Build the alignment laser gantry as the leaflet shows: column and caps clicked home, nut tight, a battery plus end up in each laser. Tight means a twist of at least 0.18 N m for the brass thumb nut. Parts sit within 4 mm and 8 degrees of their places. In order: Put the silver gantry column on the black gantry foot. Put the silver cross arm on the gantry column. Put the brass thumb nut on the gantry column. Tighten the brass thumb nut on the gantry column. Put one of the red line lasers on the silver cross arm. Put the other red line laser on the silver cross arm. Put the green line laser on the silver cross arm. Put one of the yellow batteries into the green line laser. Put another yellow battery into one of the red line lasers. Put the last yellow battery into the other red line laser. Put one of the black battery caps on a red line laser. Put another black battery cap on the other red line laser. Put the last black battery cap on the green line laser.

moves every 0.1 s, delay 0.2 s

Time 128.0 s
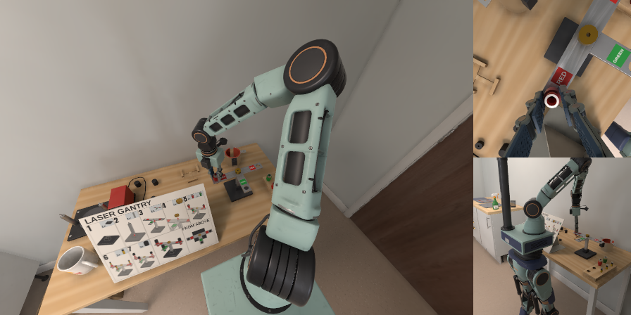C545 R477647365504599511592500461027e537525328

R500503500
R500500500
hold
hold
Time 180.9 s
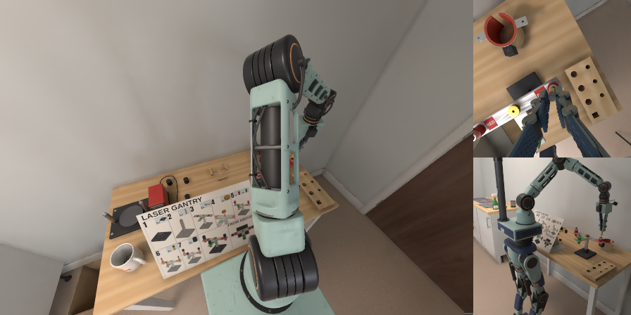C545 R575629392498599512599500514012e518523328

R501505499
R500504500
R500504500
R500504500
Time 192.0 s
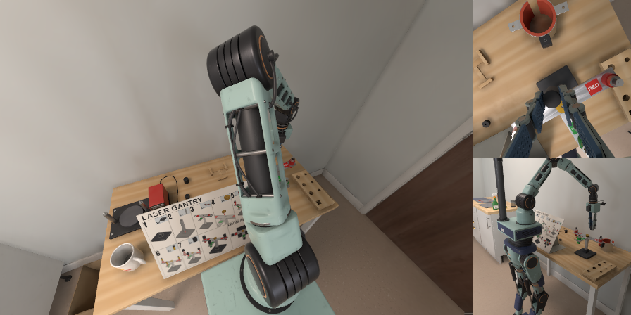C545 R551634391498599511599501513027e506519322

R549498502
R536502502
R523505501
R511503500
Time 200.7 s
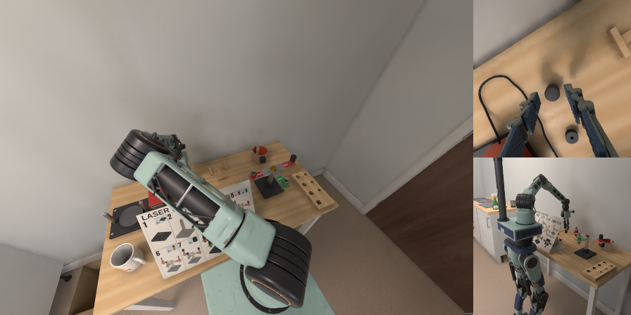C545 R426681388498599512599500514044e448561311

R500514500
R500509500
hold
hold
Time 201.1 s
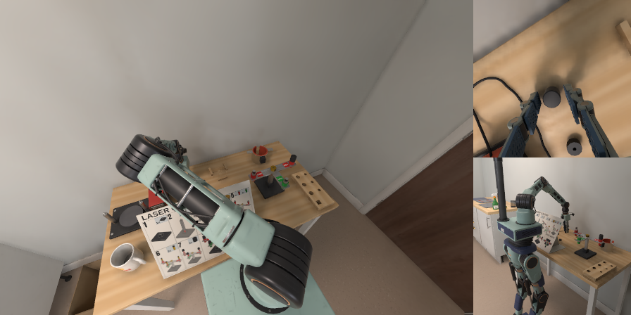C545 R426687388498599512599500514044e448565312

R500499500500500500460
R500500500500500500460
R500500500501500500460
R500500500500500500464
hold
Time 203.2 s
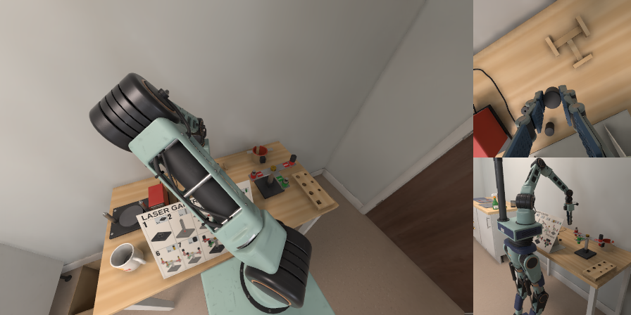C545 R463650381497599512599501514027e466527302

R555480489
R555481489
R555481489
R556482489e526484494
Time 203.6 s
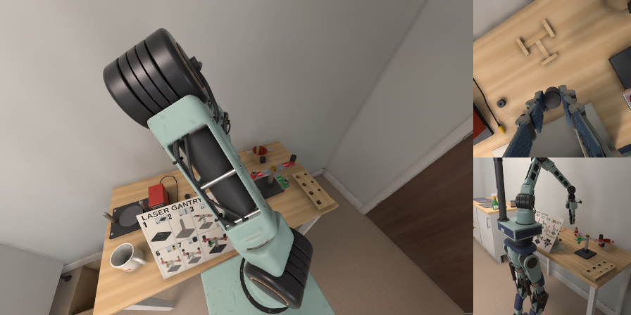C545 R485642376497599512599501514027e477518300

R555484489
R551488490
R545492491
R533498493
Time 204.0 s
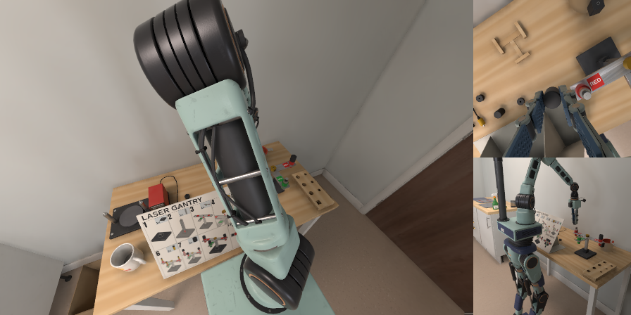C545 R512634371497599512599501513027e493509297

R520504496
R509504499
hold
R500500500500500499500
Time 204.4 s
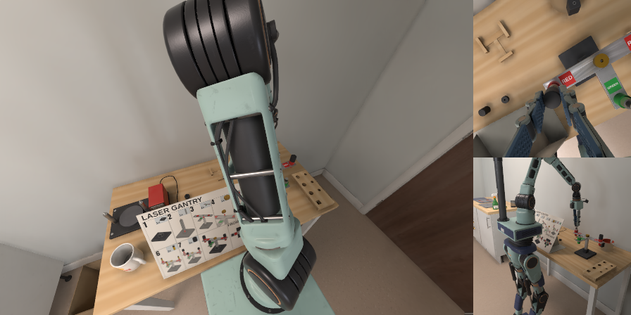C545 R522634369498599512599501513027e498508298

hold
hold
R500502500503500501500
R500504499506500501500
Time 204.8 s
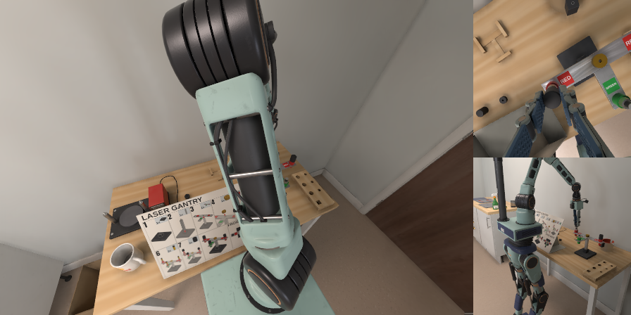C545 R522634369499599512599500513027e497508298

R500505498508500501500
R500505498508500501500
R501505499507500501500
R501505498507500501500
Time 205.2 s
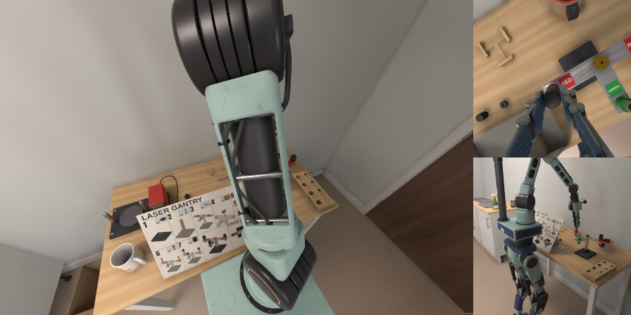C545 R522636368497597522599500514027e502505295

R500505498507500501500
R500504498505500500500
R500503499502500500500
R500503501
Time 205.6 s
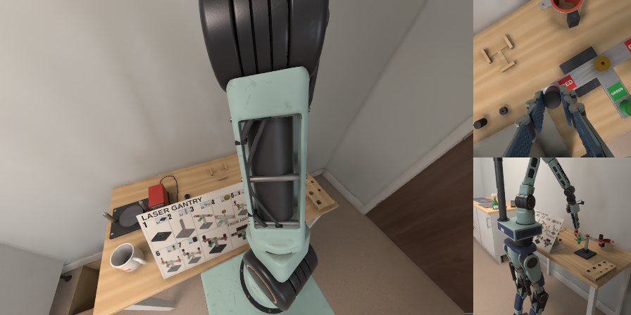C545 R522638367496595531599500513027e506504293

R500502502
R499502503498500500500
R499502503492500499500
R499503504487500498500
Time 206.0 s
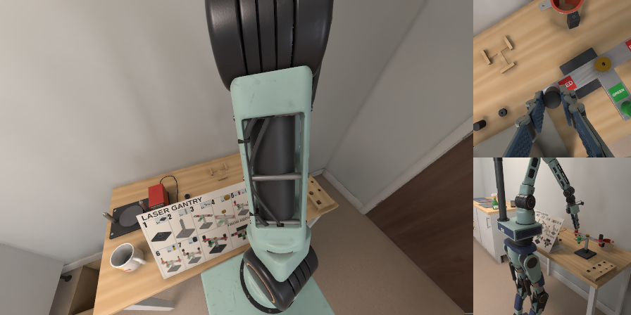C545 R522639368496595531599500513027e507504295

R499503504486500498500
R500503502490500498500
R501503501e489508510
R501503500499500500500e495504505
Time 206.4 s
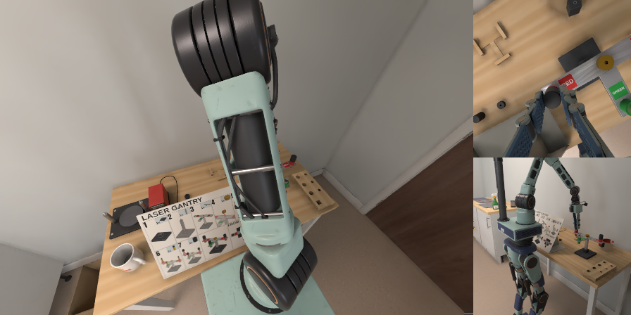C545 R522640369498599514599500513027e498509301

R500503499
R500503500
R500503500
R500503500
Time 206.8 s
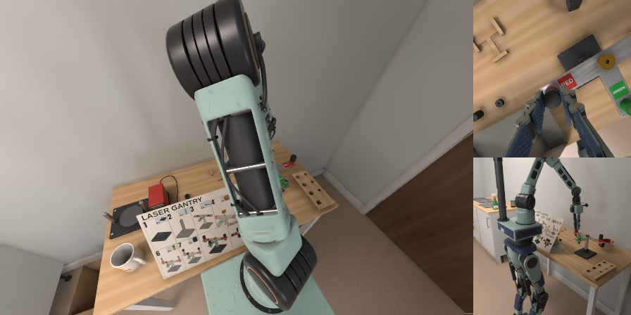C545 R522642369498599512599500514027e495511304

hold
hold
R500505500
R500507500
R500509500
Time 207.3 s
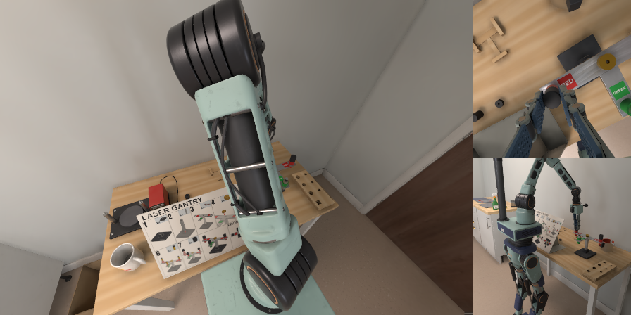C545 R522642370498599512599500514027e495511305

R500511500
hold
hold
R501505500
R501501500
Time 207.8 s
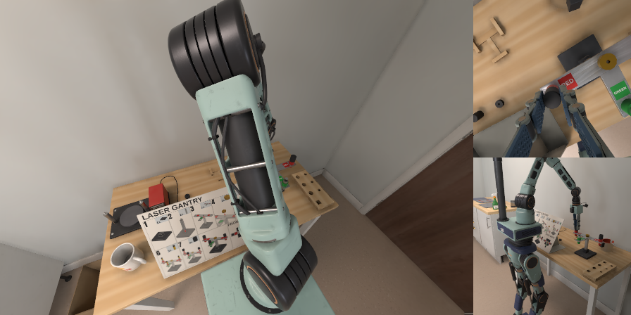C545 R522642370498599512599500514027e495511305

hold
R501501500500500500510
R501501500500500500509
hold
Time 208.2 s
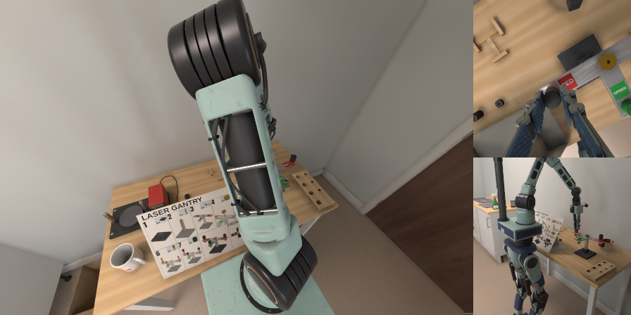C545 R522642369498599512599500514027e496511304

R499500500
R499498500
R500489500
R500480501500501500500
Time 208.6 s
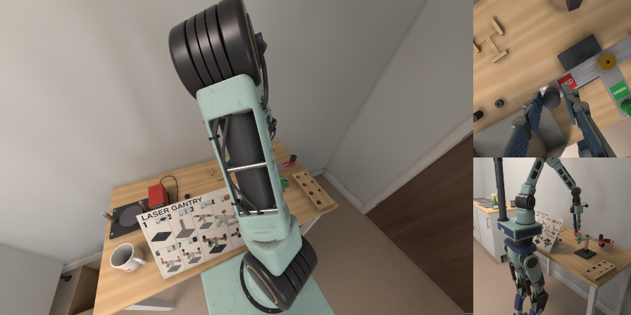C545 R522642369498599512599500514036e496511304

R498476502
R494478507499502500532
R485485519499503500500
R475494530499503499500e478514513
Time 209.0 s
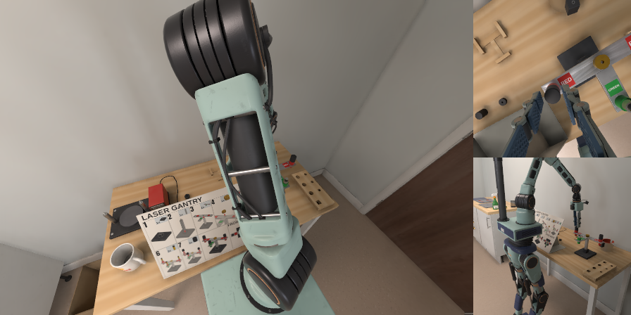C545 R521634370498599512599500512036e496508298

R470503534499503499500e473520520
R467508534499503500500e475522522
R467512526500504501500e478521518
R466515516500505501500e479518511
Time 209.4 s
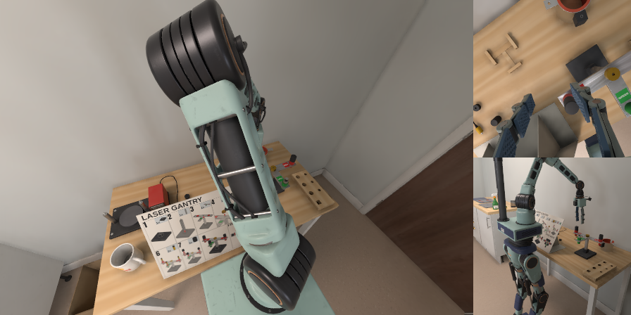C545 R510632382500599510600499508068e486516306

R463518504499506500500
R463520494499507500500
R461523483499508501500
R459525473499509501500
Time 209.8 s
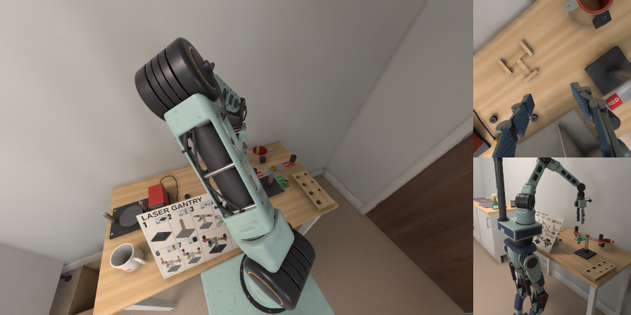C545 R495639388501600508600499499068e476523308

R459526467498509500500
R461525463498509500500e476508480
R463526461498509501500e477508478
R464526461498509501500
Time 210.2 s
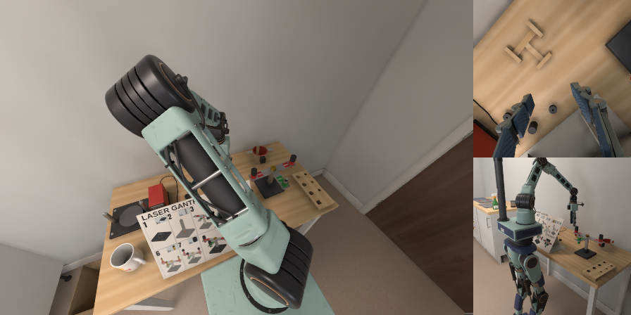C545 R477650376501600505599500486068e466527301

R464527461498509501500
R465528461498509501500
R469527465498508501500
R474527471498507501500
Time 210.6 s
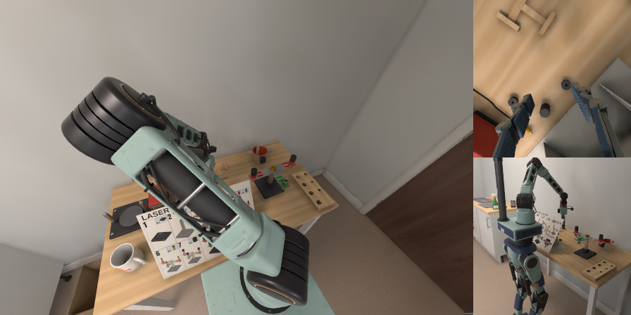C545 R462661360501600503596500473068e459530294

R482524480498505501500
R490518489499503501500e491512499
R496509496e495507499
Re499502500
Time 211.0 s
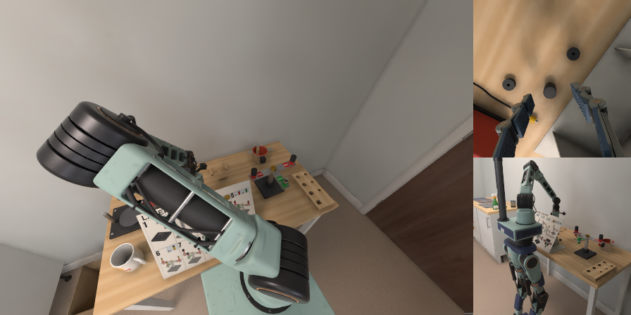C545 R451673347500600500593500463068e452537289

R500500500
hold
R500502500500500500476
R499509501
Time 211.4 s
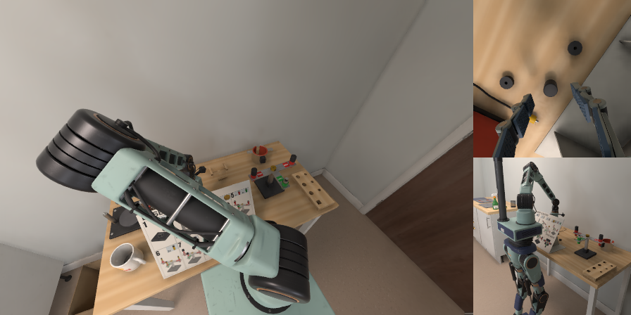C545 R450674346500600500593500462068e451537289

R498517501
R498521501
R498520501
R499517500
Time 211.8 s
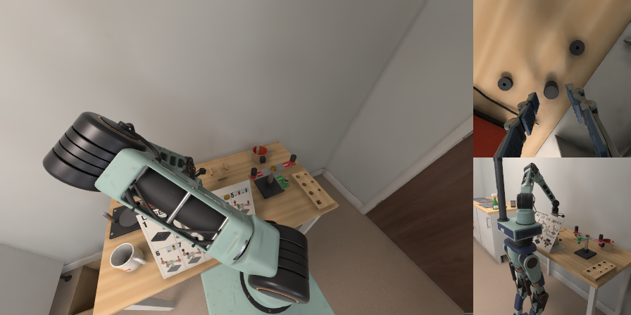C545 R450680346500600500593500462044e450541292

R500514500
R500508500
hold
hold
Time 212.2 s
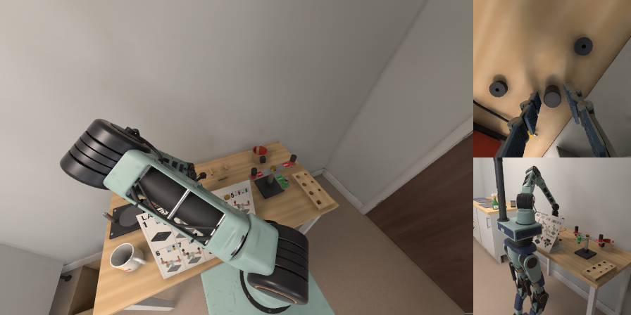C545 R449687347500600500593500462044e448545295

R500500499500501500460
R500500500500501500460
R500500500500500500460
R500500500500500500467
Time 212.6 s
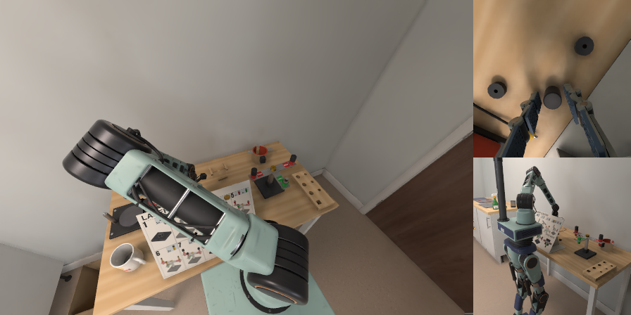C545 R449687347500600500592500462033e448545295

hold
hold
hold
hold
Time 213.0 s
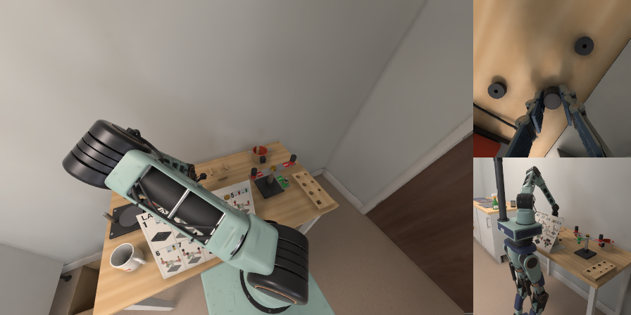C545 R449687347500600500592500462027e448545295

R502490501
R506480504
R516474513
R526474523
R535474531e515488515
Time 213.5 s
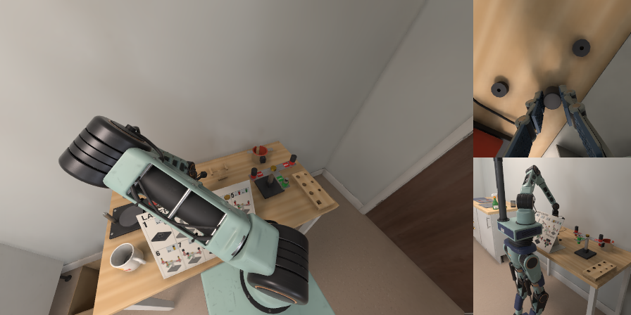C545 R451681348500600500592501462027e451540295

R540474534
R542476536
R542477537
R543477538
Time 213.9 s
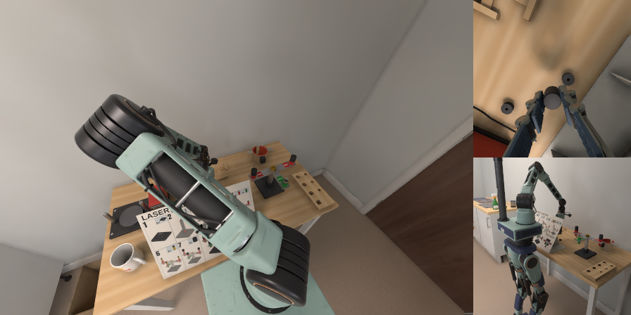C545 R467670362499600500592501462027e459535303

R543478537e518499523
R544478537e518502523
R545478537e520502524
R545479535e522502524
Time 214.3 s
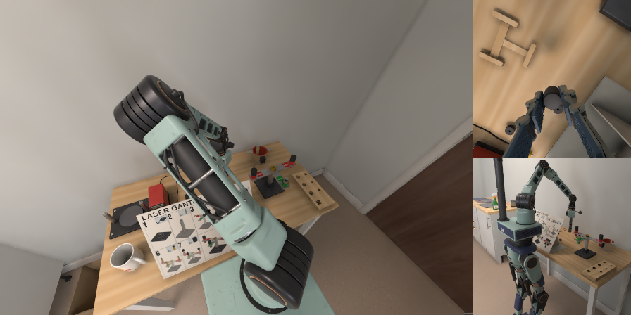C545 R486660378500600500592500462027e468534314

R546478532e524502524
R547478529500500500500e525502522
R548478525
R546479518
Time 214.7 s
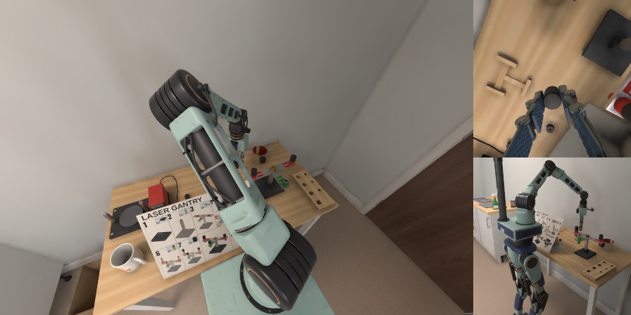C545 R506650393500600500592500462027e479535324

R545479510
R541481501
R538483493
R534485484e512489495
